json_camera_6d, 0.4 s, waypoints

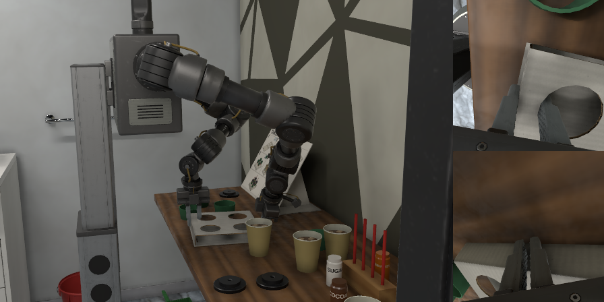R 125 255 1719, -17 80 57, 8 59 -80, 6. L -113 248 1764, 2 98 20, 99 -5 14, 23. Base. Camera 614, -1 -98 -20
{"right": {"position": [0.125, 0.255, 1.719], "rotation": [0.982, 0.088, 0.165, 0.082, 0.590, -0.803], "gripper": 0.006}, "left": {"position": [-0.113, 0.248, 1.764], "rotation": [-0.150, -0.191, 0.970, 0.988, -0.054, 0.142], "gripper": 0.023}, "base": [0.000, 0.000, 0.000]}

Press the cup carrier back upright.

{"right": {"position": [0.120, 0.258, 1.719], "rotation": [0.981, 0.099, 0.167, 0.077, 0.589, -0.805], "gripper": 0.008}, "left": {"position": [-0.109, 0.251, 1.765], "rotation": [-0.152, -0.193, 0.969, 0.988, -0.041, 0.147], "gripper": 0.000}, "base": [0.001, 0.000, 0.000]}
